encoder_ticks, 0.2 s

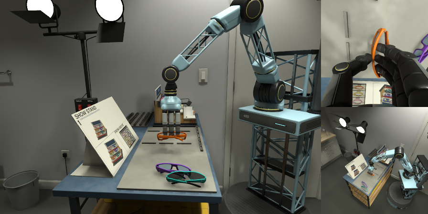R joints -9 29 -25 108 24 46 -88, 686 -94 118, 5 7 -100, 51 85 9, 3, tips 0 -17 176, 30 11 178, 0 9 177, -30 12 178. Torso joints 443. Base. Camera 1189 709 452, -47 -85 -22, -87 49 -3
1944,2379,1762,3275,2316,2572,1043,3,0,-17,176,30,11,178,0,9,177,-30,12,178,443,0,0,2048

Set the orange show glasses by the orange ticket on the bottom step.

1948,2335,1720,3333,2310,2561,1112,0,0,-10,173,30,7,177,0,7,177,-30,8,176,443,0,0,2048
